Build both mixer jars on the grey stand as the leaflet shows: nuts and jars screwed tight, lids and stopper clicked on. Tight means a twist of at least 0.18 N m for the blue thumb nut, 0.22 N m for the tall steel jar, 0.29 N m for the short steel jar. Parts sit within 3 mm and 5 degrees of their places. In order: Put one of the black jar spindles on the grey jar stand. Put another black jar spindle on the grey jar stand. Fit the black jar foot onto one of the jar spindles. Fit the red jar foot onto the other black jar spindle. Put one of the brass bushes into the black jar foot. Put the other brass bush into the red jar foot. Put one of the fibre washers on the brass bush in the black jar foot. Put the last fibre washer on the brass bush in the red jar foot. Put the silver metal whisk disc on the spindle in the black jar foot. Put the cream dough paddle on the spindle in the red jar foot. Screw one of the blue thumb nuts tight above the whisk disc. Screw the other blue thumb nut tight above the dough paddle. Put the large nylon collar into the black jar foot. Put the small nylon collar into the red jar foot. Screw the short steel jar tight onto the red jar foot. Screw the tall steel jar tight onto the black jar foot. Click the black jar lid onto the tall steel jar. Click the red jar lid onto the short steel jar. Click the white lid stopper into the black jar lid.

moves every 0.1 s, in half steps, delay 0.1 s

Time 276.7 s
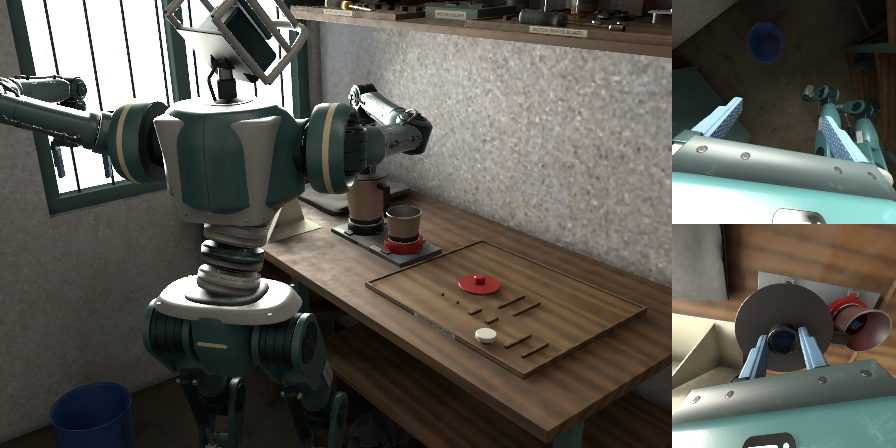C522 R519644712501600501584500446041e543598641 L338623654500600500600500495110e322559582

R500506500
R500502500
hold
R500500500
hold
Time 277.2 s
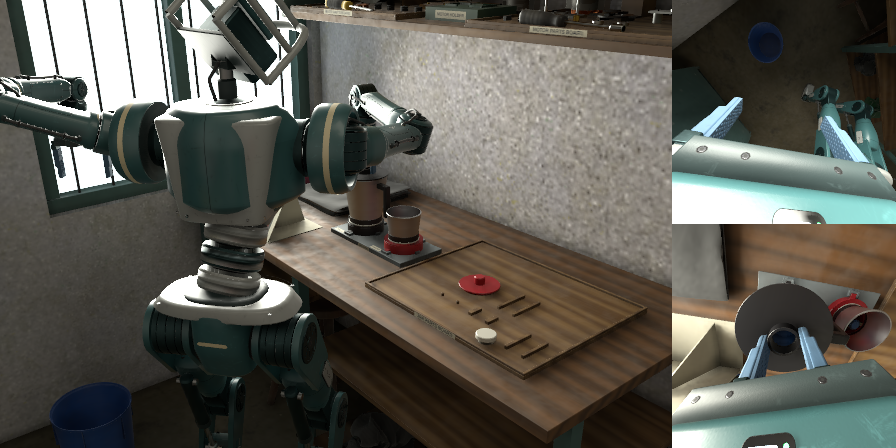C522 R519644712501600500584500446041e543598641 L339623654500600500600500495110e322559582

hold
R500500500500500500515
hold
hold
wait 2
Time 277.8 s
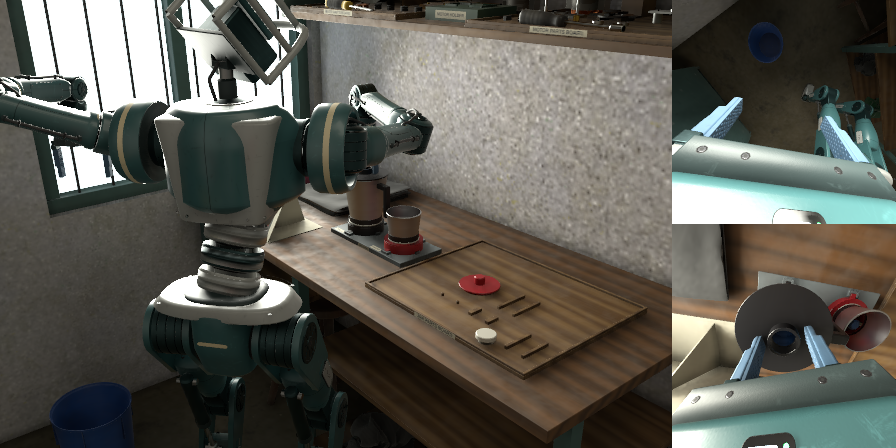C522 R519644712501600500584500446056e543598641 L339623654500600500600500495110e322559582

hold
R500488500
R501476496
R514466477
R533466455500498500488
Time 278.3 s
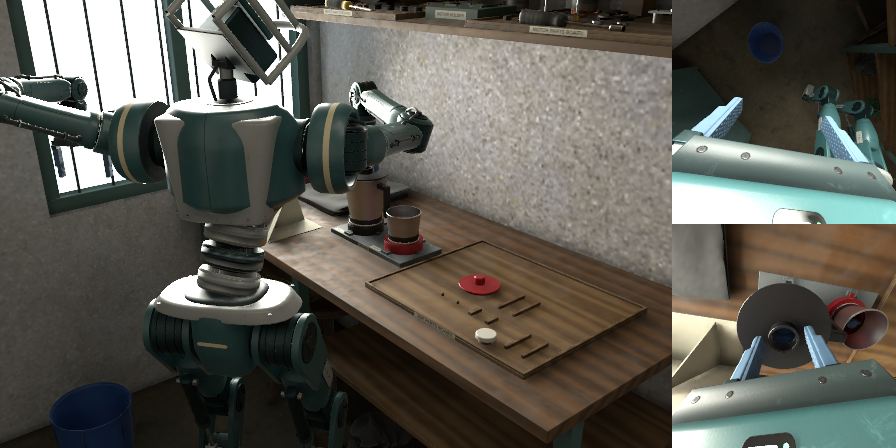C522 R519641711501600500585500447056e545597640 L339623654500600500600500495110e322559582

R548478433500496500500
R555494418
R559510414497496500500
R560518412
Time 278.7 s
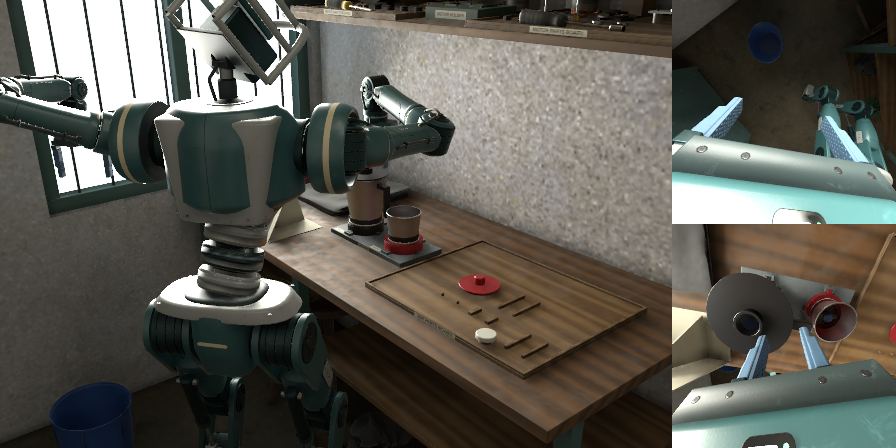C522 R529637696501600501586500448044e560598626 L339623654500600500600500495110e322559582

R559526414499496502500
R558530415
R557534417497496500500
R555536418
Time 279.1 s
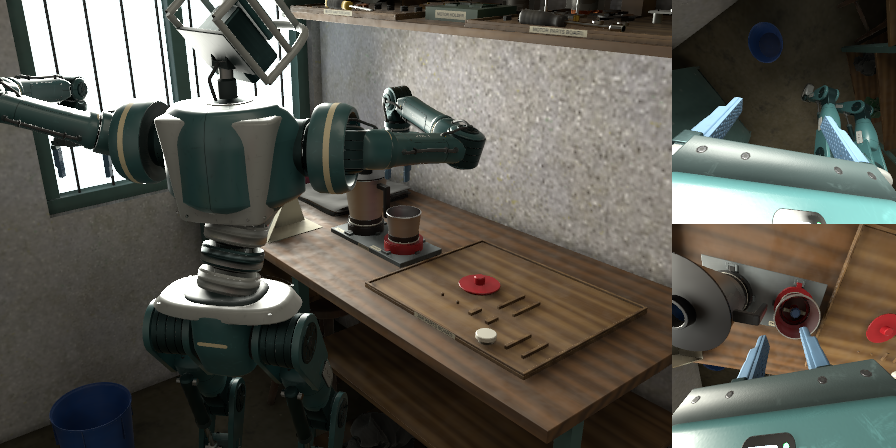C522 R542642677500600501587500451044e572600607 L339623654500600500600500495110e322559582

R555538418500498500500
R555538418500498500500
R555540418500496500500
R556542421497496500500
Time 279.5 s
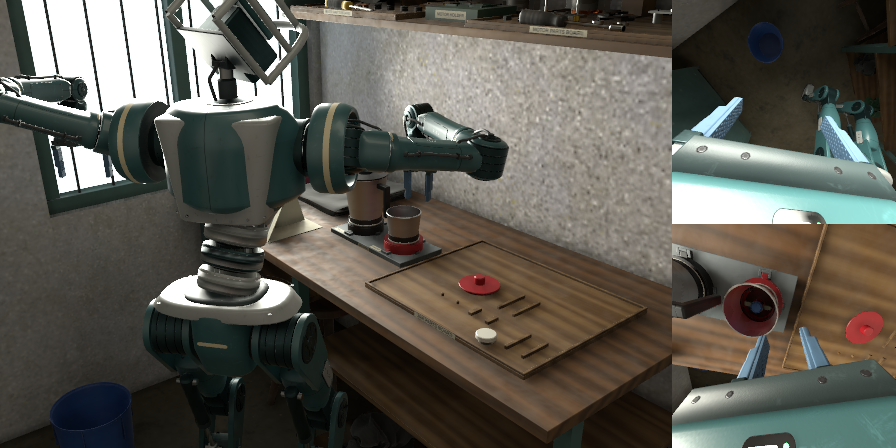C522 R554650660501600501588500453044e578599586 L339623654500600500600500495110e322559582

R556542421497496500500
R554540420
R553540422500498500500
R553540422500496500500
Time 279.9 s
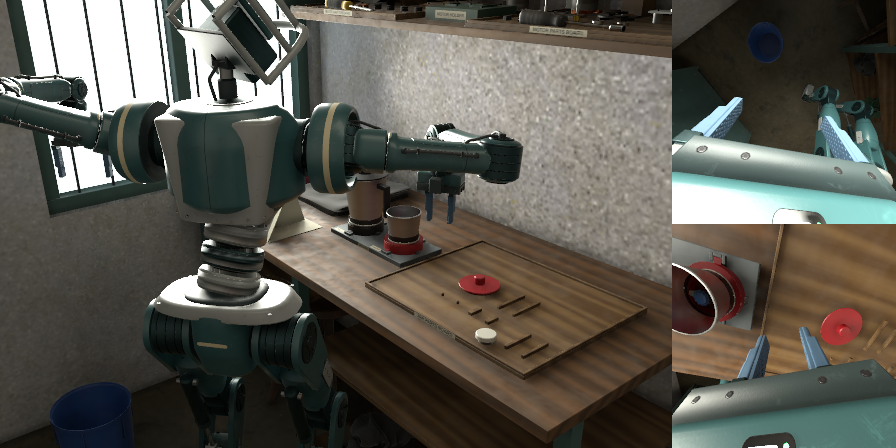C522 R566659642501600500589499455044e579592568 L339623654500600500600500495110e322559582

R556542421
R556542421500498500500
R552544426500498500500
R545544434500496500500
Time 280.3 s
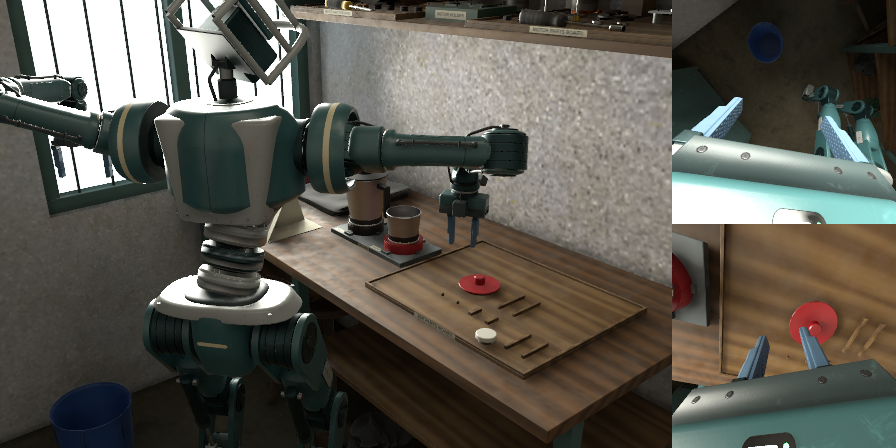C522 R578668625501600499590499457044e577584555 L339623654500600500600500495110e322559582

R533544452
R519542471
R507526488
hold
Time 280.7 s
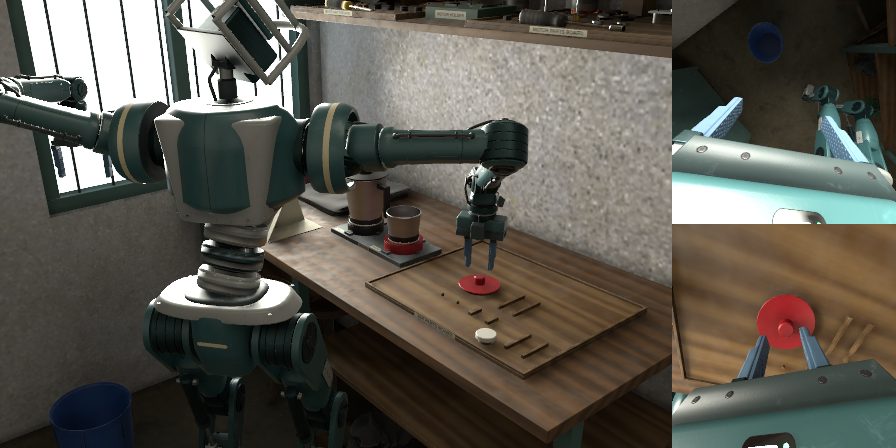C522 R584677616501600499591499459044e576583553 L339623654500600500600500495110e322559582

hold
R500518500
R502534501
R500538500
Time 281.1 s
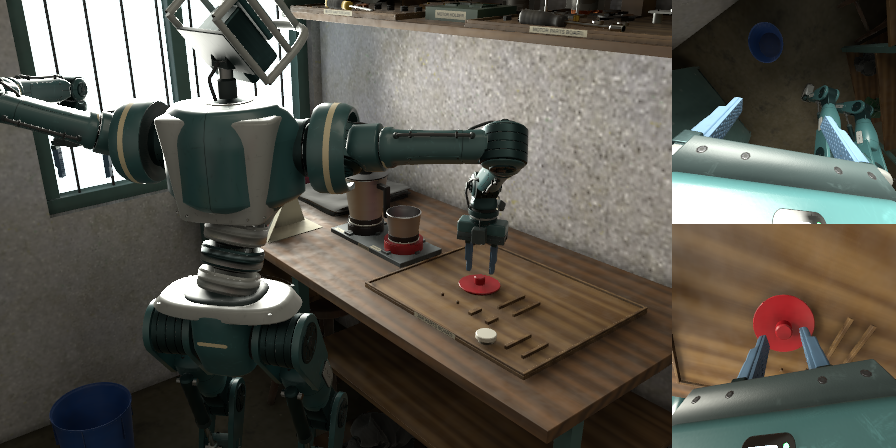C522 R584680616501600499591499459044e576584555 L339623654500600500600500495110e322559582

R499530502
R500518500
hold
R500502500
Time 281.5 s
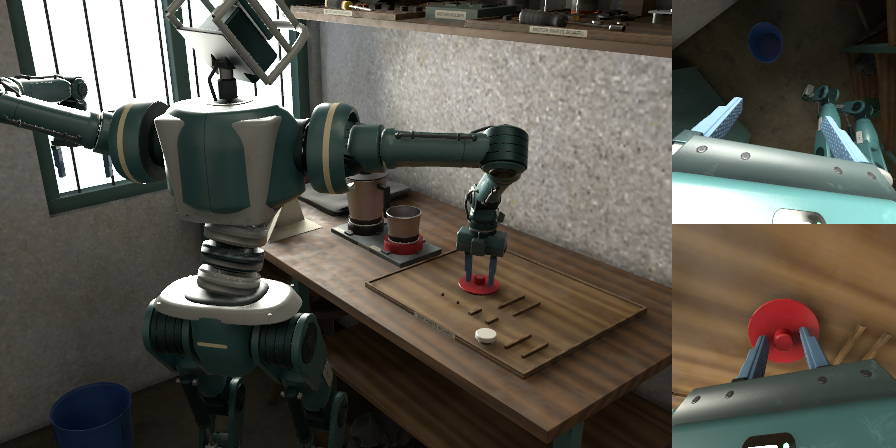C522 R584686616501600499591499459044e577586557 L339623654500600500600500495110e322559582

R500500500500500500460
R500500500500500500460
R500500500500500500460
R500500500500500500467
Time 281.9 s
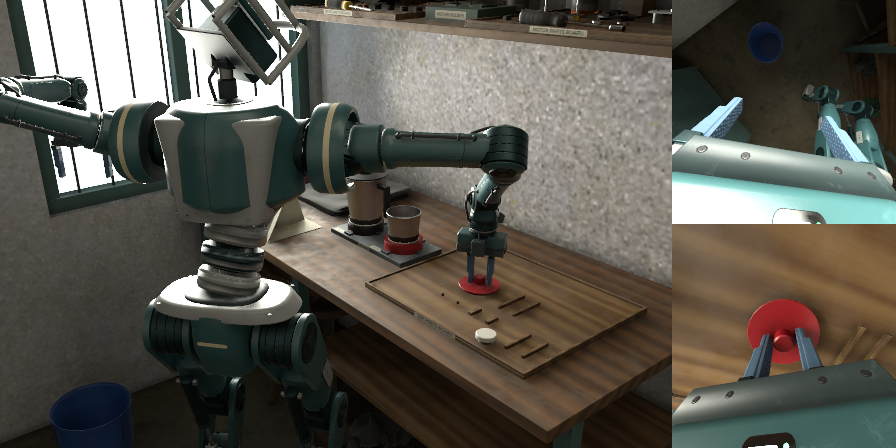C522 R584686616501600499591499459025e577586557 L339623654500600500600500495110e322559582

hold
hold
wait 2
R500488500
R497472503
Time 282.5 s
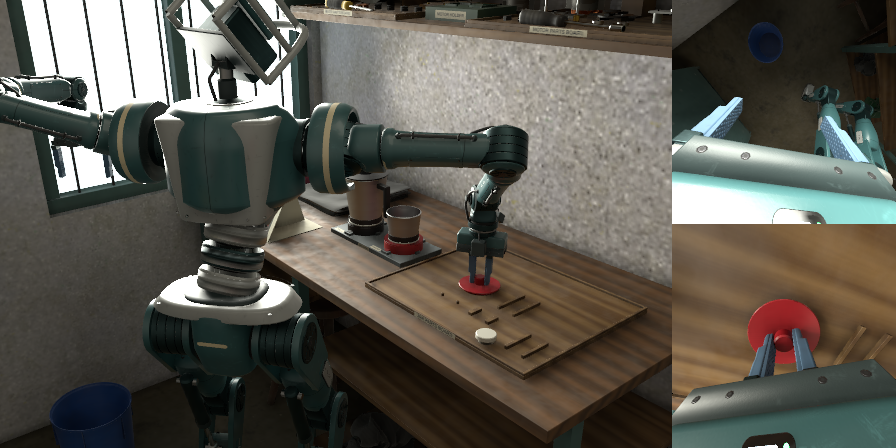C522 R584686616501600499591499459024e577586556 L339623654500600500600500495110e322559582

R489450517500496500500
R477434533500490500500
R464436553500488500500
R452444570500488500500
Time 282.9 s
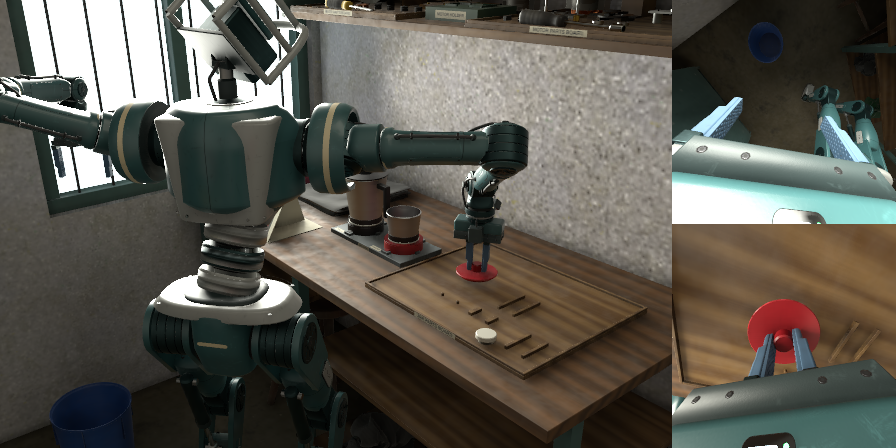C522 R581674621501600500593499463024e577585556 L339623654500600500600500495110e322559582

R449450577500488500500
R447450578500488500500
R447452578500488500500
R446454580500488500500e506534573
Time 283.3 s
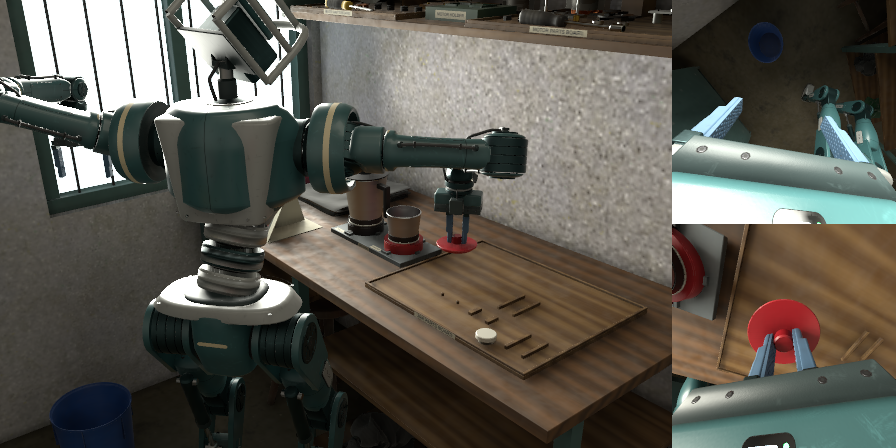C522 R569663638501600500596499471024e579593567 L339623654500600500600500495110e322559582

R446460583500488500500
R445464584500486500500
R442476585499486502500
R442482587500488500500
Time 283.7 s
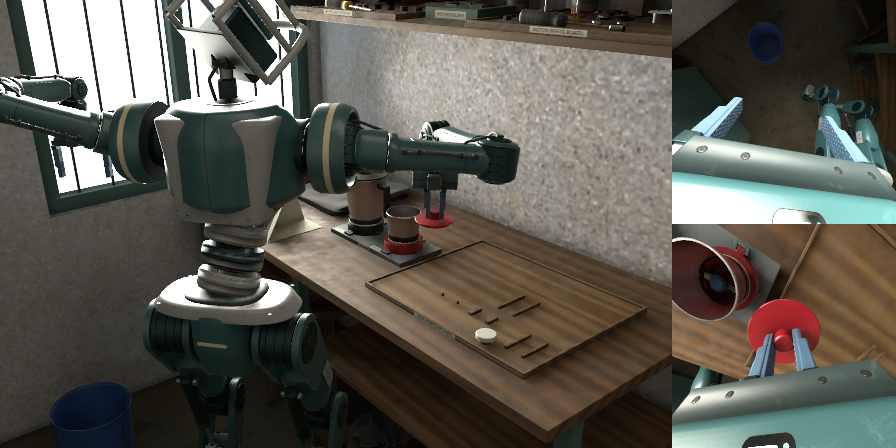C522 R557655656501600499598499481024e578600587 L339623654500600500600500495110e322559582

R444492586500490500500
R446502580502490501500
R457516561503492500500
R474524538501494498500
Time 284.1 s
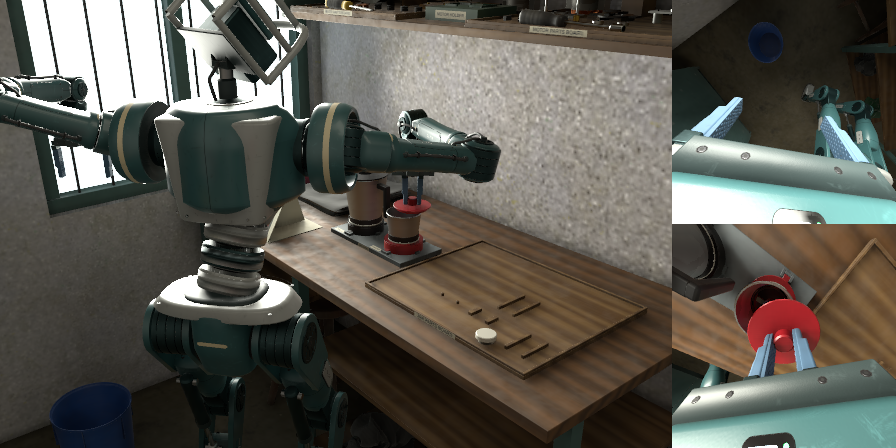C522 R545654674500600499599500488024e572605606 L339623654500600500600500495110e322559582

R489518517
R496506505
hold
hold
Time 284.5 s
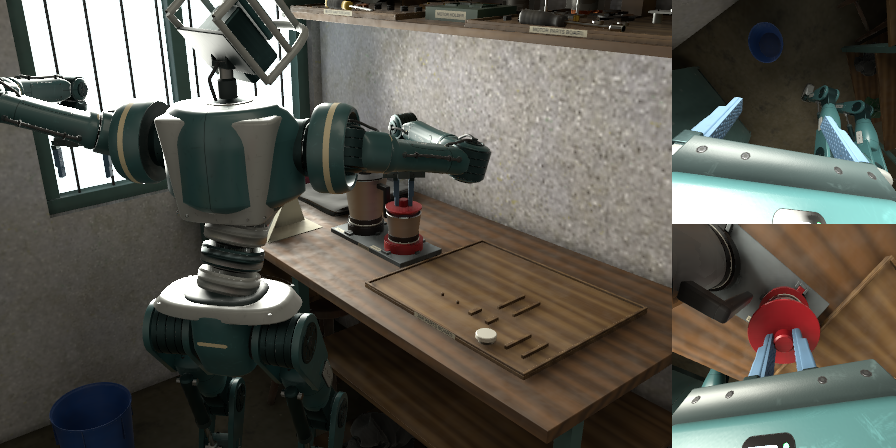C522 R543657677501600500600499490024e570606608 L339623654500600500600500495110e322559582

hold
R502502501
R502504501
R500506500
hold
R500504500
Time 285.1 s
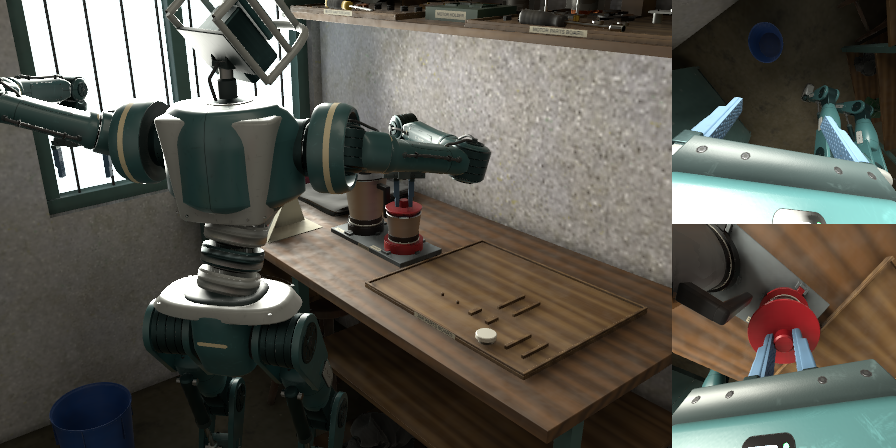C522 R543658677501600499600499490024e570606608 L339623654500600500600500495110e322559582

R500506500
R500510500
R500510500
R500508500
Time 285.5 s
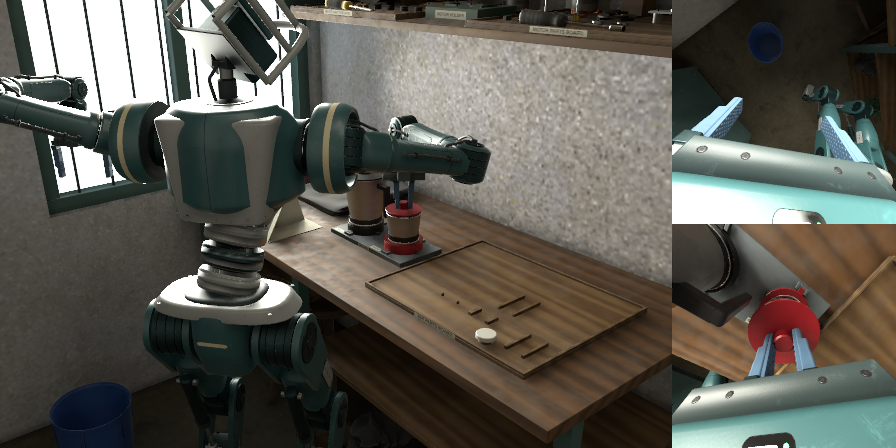C522 R543660677501600499600499490024e570607608 L339623654500600500600500495110e322559582

R500508500
R500512500
R500516500
R500520500
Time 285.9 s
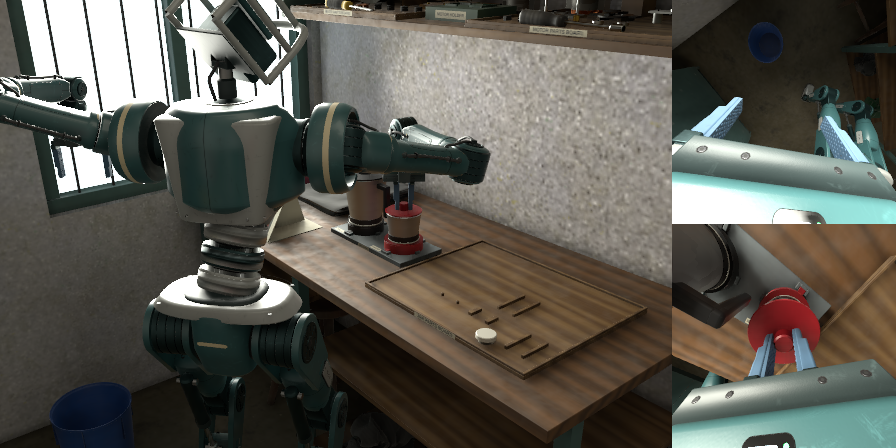C522 R543660677501600500600499490024e570607608 L338623654500600500600500495110e322559582

R500522500
R500522500
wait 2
R500520500
R500516500
R500510500
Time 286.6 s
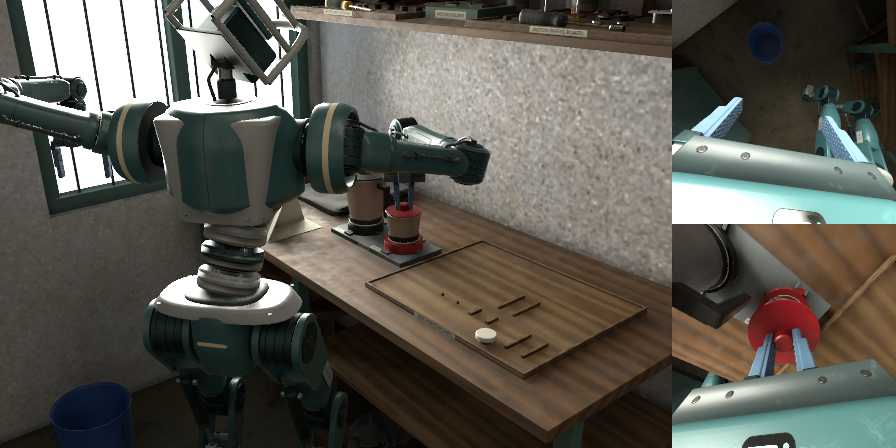C522 R543660677501600500600499490024e570607608 L338623654500600500600500495110e322559582

R500506500
R500502500
hold
hold
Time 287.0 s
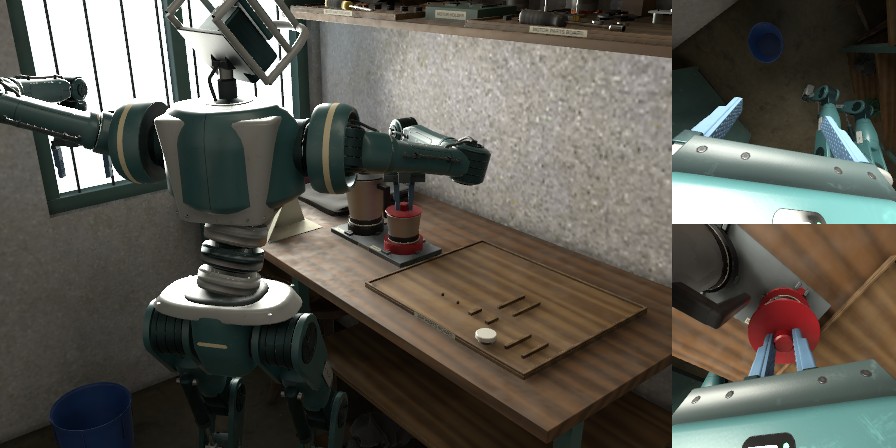C522 R543660677501600500600499490024e570607608 L339623654500600500600500495110e322559582

R500502500500500500516
hold
hold
hold
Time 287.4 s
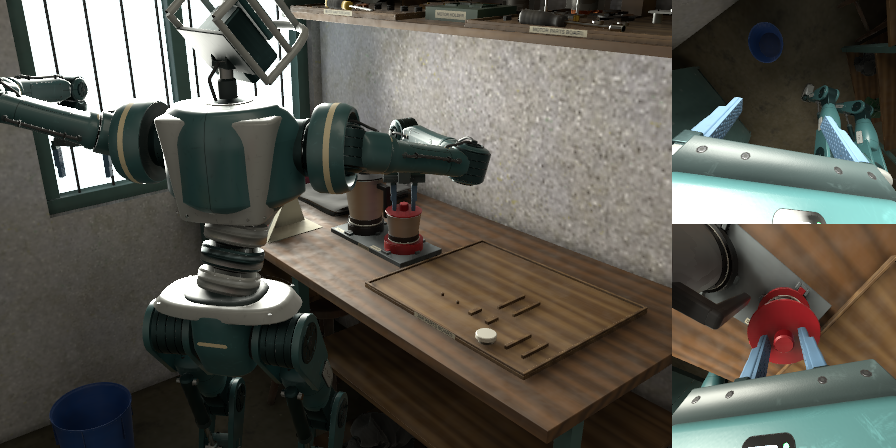C522 R543660677501600500600499490040e570607608 L339623654500600500600500495110e322559582

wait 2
R500486500
R501476496500502500520
R510480464500510500500
R518492429500518500500
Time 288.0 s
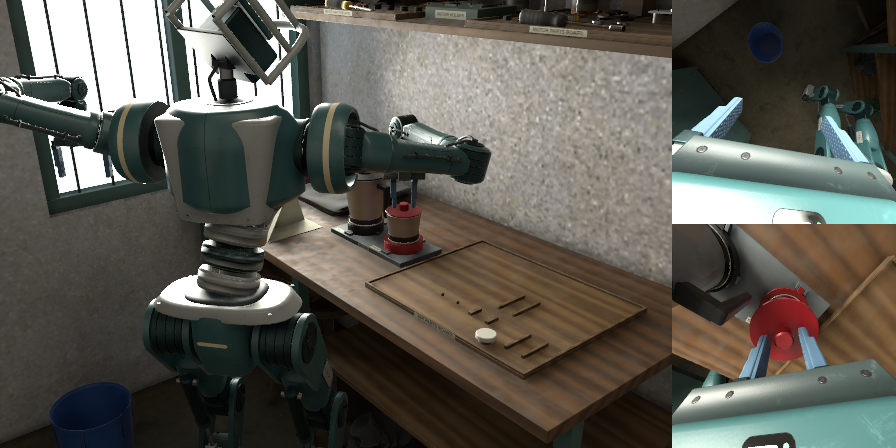C522 R543657676501600500599499489046e572605605 L339623654500600500600500495110e322559582

R526500407500522500500
R527502400499524502500
R526506397499526502500
R526510397499526502500
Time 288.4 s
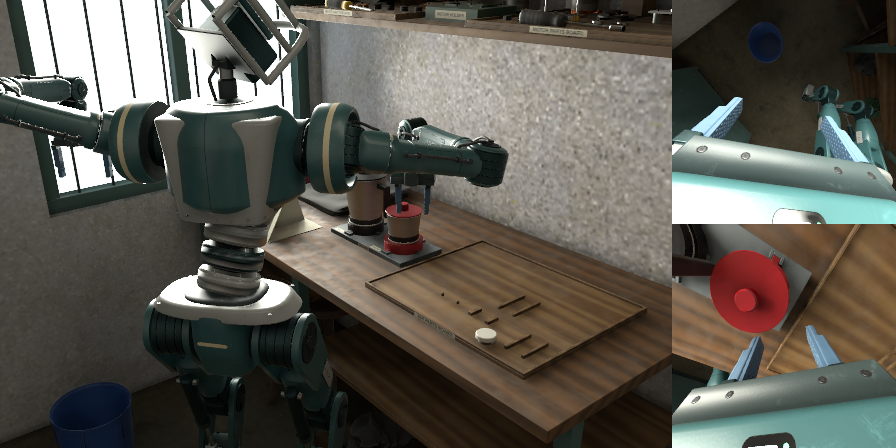C522 R549657656501600500596499472060e578600584 L339623654500600500600500495110e322559582

R526514397500524500500
R527516400498524499500
R527516400497526500500
R525518398499526502500
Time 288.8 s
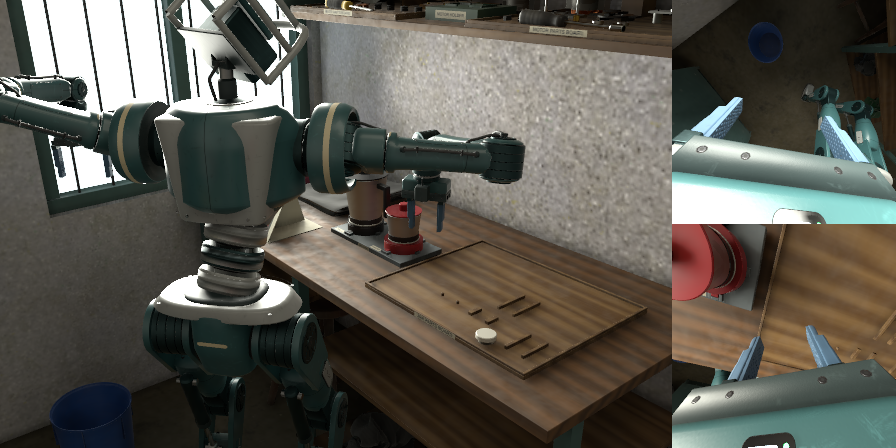C522 R555660634501600500589499455060e578589562 L339623654500600500600500495110e322559582

R525520398500524500500e473434407
R527520400500524500500e465438414
R527520400500526500500
R527520400499526502500
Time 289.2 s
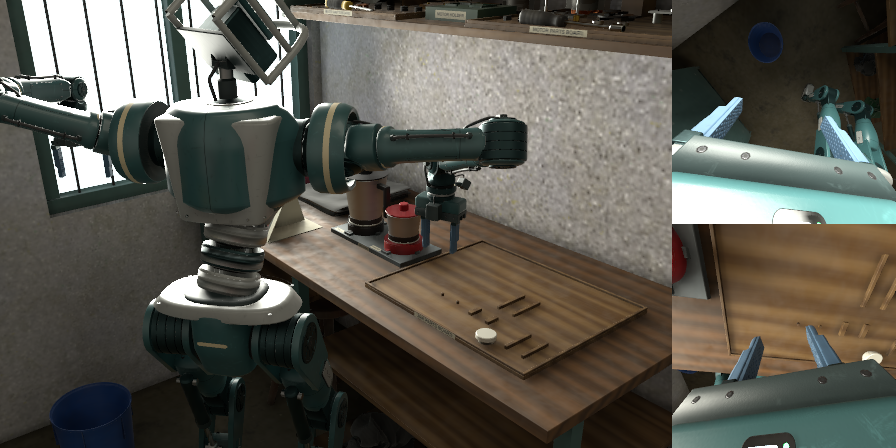C522 R560664611501600500579499439060e571575543 L339623654500600500600500495110e322559582

R527520400500526500500
R527520400500524500500
R527520400500524500500e452458455
R529520399500526500500e454466459
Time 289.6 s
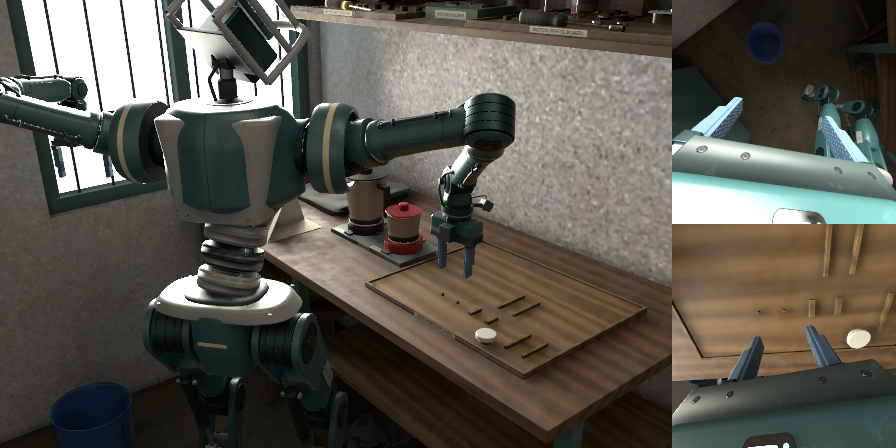C522 R566668589501600500566499425060e561563532 L339623654500600500600500495110e322559582

R528520401500526500500e459470468
R528522401498526499500e465476473
R526524404498524499500e471486478
R525526411500522500500
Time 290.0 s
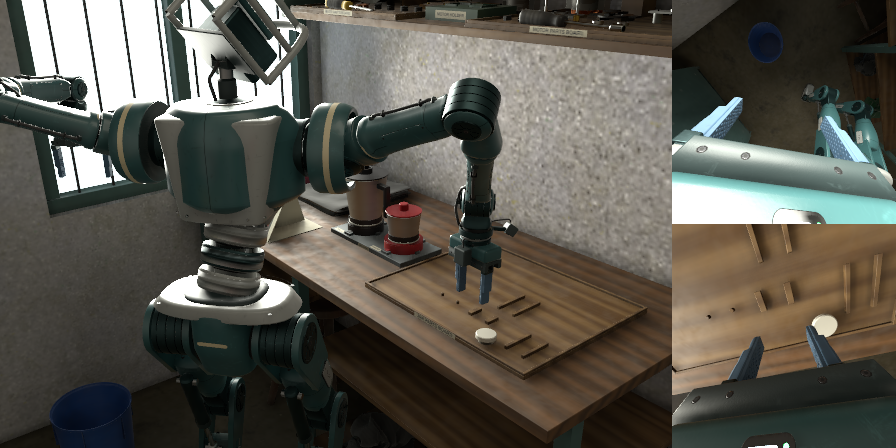C522 R572673568501600500550499414060e553558526 L339623654500600500600500495110e322559582

R517532436500518500500
R511536462498514499500
R504524485
R501508496499502502500
